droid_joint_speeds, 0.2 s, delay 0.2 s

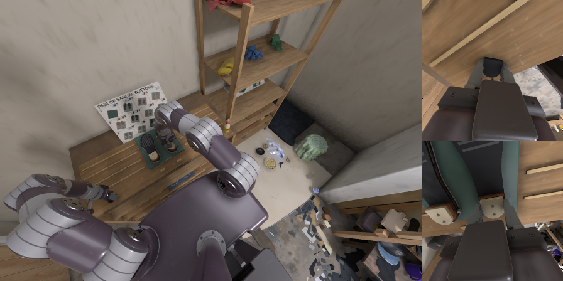R joints -14 67 20 61 1 32 13, 523 -60 74, -1 0 -100, 1 -100 0, 47. L joints 26 61 35 65 -3 18 -64, 431 382 25, 0 1 -100, -65 -76 0, 40. Torso joints 849. Base. Camera -1 -22 910, 41 -29 -86, -56 -83 1

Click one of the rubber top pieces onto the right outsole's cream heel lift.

[0.00, -0.02, 0.01, 0.02, 0.00, -0.01, 0.00, 0.34, 0.00, -0.01, 0.01, 0.01, 0.01, -0.01, -0.01, 0.68, 0.000, 0.000, 0.000, 0.00]
